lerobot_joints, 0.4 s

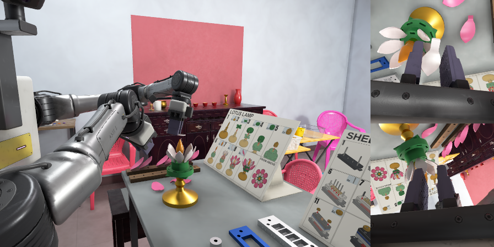R joints 79 27 -70 118 79 -63 33, 452 47 1000, 17 69 -70, -85 46 25, 17. L joints 95 42 -83 92 110 -101 44, 527 212 1008, -21 -16 -96, 15 97 -19, 27. Torso joints 223. Base. Camera 582 -596 1178, -2 98 -17, 100 2 0
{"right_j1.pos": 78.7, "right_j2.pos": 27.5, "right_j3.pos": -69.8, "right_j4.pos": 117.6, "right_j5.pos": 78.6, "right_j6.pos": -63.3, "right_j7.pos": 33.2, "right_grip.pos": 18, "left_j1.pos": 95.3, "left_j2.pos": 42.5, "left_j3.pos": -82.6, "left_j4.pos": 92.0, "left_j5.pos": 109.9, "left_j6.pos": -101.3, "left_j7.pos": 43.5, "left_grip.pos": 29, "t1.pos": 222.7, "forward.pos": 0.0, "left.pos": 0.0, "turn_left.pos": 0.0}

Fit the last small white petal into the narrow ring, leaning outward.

{"right_j1.pos": 85.3, "right_j2.pos": 23.5, "right_j3.pos": -74.4, "right_j4.pos": 123.2, "right_j5.pos": 70.7, "right_j6.pos": -61.4, "right_j7.pos": 5.6, "right_grip.pos": 18, "left_j1.pos": 90.8, "left_j2.pos": 47.2, "left_j3.pos": -75.7, "left_j4.pos": 104.8, "left_j5.pos": 116.1, "left_j6.pos": -101.7, "left_j7.pos": 9.6, "left_grip.pos": 0, "t1.pos": 225.3, "forward.pos": -0.1, "left.pos": 0.1, "turn_left.pos": 0.0}
